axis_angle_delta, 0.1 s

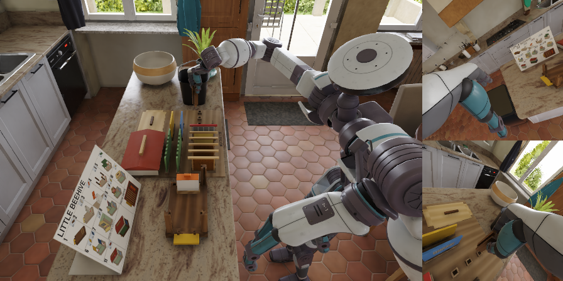R 602 -543 1206, 0 -1 -100, 43 -90 1, 6, tips 21 39 153, 24 76 154, 9 55 79. L 526 543 1492, 0 0 -100, -100 0 0, 119, tips 21 14 152, 30 -130 154, 6 -130 154. Base. Camera 712 767 1986, -12 -74 -66, -99 14 2

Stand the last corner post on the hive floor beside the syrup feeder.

right position: 1.0 3.1 0.2; rotation: 0.00 0.00 1.00 10.0; gripper: 0.0; thumb: 0.3 1.6 -0.5; index: 0.3 -1.6 -0.5; middle: 0.0 0.0 0.0
left position: 0.0 0.0 0.0
base: 0.0 0.0 0.0
